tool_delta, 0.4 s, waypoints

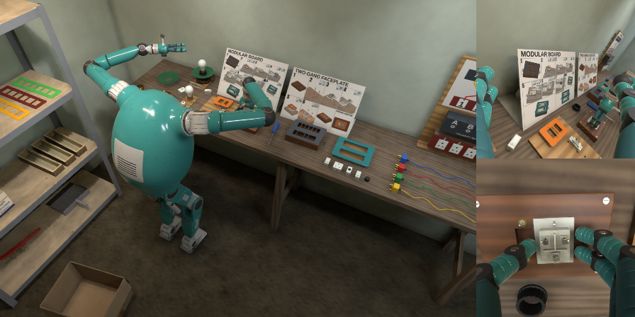R 40 1299 1533, -8 99 -6, -89 -4 45, 41, tips 0 -30 145, 12 29 147, -12 29 147. L -320 1008 1815, 98 7 16, 18 -35 -92, 126, tips 0 75 145, 12 -74 147, -12 -74 147. Base. Camera 2171, 0 73 68, 100 0 0

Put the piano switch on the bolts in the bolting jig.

R503501470500500500501t500500500i500500500m500500500 L500500500t500500501i500500500m500500500 B500500500
